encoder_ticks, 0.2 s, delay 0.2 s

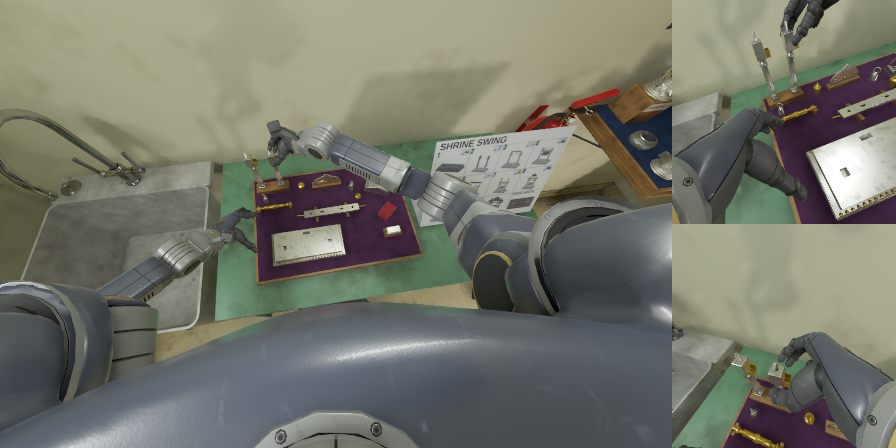R joints 13 48 -72 72 33 -40 69, 575 111 194, -2 64 -77, 100 3 -1, 42, tips 15 18 124, 24 75 125, 6 75 125, -10 40 66, -22 39 60. L joints 93 62 -136 107 27 -19 60, 374 206 96, 0 -42 -91, -100 -1 0, 96, tips 15 12 123, 21 -106 124, 4 -106 125, -13 -107 122, -28 -104 102. Torso joints 735. Base. Head -9 67. Camera 91 -7 751, 38 -6 -92, -15 -99 0
2200,2590,1231,2868,2424,1595,2832,42,15,18,124,24,75,125,6,75,125,-10,40,66,-22,39,60,3111,2754,504,3261,2353,1827,2735,96,15,12,123,21,-106,124,4,-106,125,-13,-107,122,-28,-104,102,735,0,0,2048,1947,2814

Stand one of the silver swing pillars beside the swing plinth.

2190,2586,1234,2855,2417,1604,2836,43,15,18,124,24,75,125,6,76,125,-10,40,67,-21,39,60,3111,2754,504,3261,2353,1827,2735,96,15,12,123,21,-106,124,4,-106,125,-13,-107,122,-28,-104,102,735,0,0,2048,1947,2813
